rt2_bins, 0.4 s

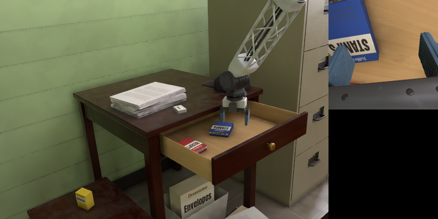R 698 573 64, 0 0 -100, -27 -96 0, 94. Camera -573 668 607, 92 16 -35, 14 -99 -8

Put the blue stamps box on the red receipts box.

0 129 127 110 128 128 128 0
